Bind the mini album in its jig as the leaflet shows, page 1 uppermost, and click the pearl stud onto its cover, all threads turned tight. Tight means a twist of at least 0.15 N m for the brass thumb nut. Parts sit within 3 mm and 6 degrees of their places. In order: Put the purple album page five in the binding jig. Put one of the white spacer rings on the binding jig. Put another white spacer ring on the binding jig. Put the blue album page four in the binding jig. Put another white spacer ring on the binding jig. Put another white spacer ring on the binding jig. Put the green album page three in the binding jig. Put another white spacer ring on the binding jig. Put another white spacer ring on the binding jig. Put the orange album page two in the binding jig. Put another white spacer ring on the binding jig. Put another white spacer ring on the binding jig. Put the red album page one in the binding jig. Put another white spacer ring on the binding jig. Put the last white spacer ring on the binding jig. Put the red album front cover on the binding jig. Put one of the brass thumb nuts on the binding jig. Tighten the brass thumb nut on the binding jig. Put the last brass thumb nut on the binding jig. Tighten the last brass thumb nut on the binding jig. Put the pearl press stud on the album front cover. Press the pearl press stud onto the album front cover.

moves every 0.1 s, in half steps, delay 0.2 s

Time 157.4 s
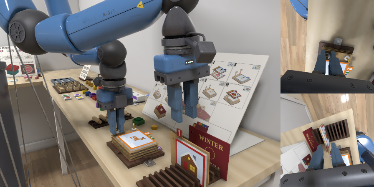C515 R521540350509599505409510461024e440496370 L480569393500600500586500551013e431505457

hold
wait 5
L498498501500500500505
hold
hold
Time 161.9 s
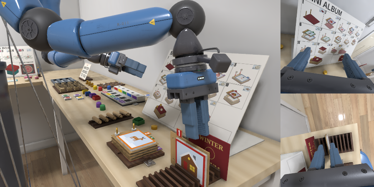C515 R528551348511598482414500450019e443494375 L502531443592539494508465407088e393517504

R504530495
R503526497
R501518496
R501512496500500500488
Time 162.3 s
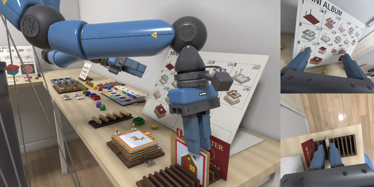C515 R529558346511598482414500450019e445493374 L502531443592539494508465407088e393517504

hold
hold
hold
hold
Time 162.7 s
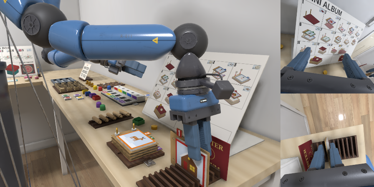C515 R529560346511598482414500450019e446492374 L502531443592539494508465407088e393517504

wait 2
R500494500
R500486500
R500478500
R499472502
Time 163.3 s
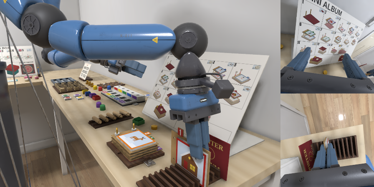C515 R529560346511598482414500450007e445492374 L502531443592539494508465407088e393517504

R499460502
R500448500
R498434499
R498422499
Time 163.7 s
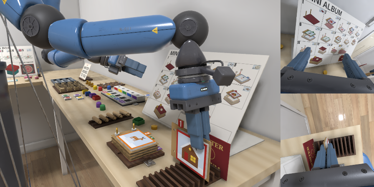C515 R529553346511598482414500450007e445493374 L502531443592539494508465407088e393517504

R499418502504500501500
R497426510508504500500
R491452537523512500500
R484480570537518502500
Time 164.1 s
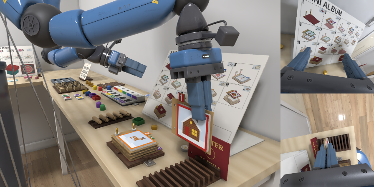C515 R529537346511598483414501449007e446492374 L502531443592539494508465407088e393517504

R475504599542520506500
R468522616543522508500
R467526622545524511500
R469526622547524516500
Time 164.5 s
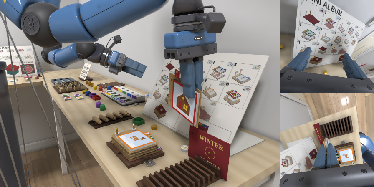C515 R526531360508600505408510461007e445493374 L502531443592539494508465407088e393517504

R468524618548524520500
R469524614545524524500
R469524614544524527500
R469522614544524529500
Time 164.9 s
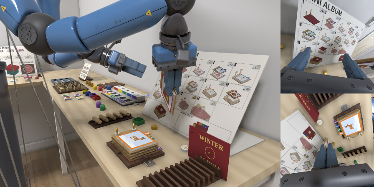C515 R519536386502593538402509483007e440497378 L502531443592539494508465407088e393517504

R466522617541522533500
R463520619538520534500
R460518609536518535500
R461512591534516535500
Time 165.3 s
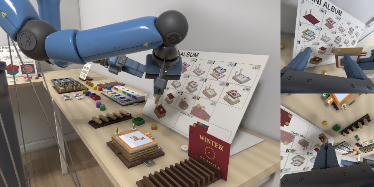C515 R512541411492575565401489500007e437500382 L502531443592539494508465407088e393517504

R469504558526512526500
R477500529516506517500
R489498509508504509500
hold
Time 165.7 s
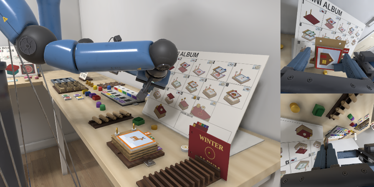C515 R504544431485555582406465506007e433503386 L502531443592539494508465407088e393517504

hold
hold
L508502500
L515504498
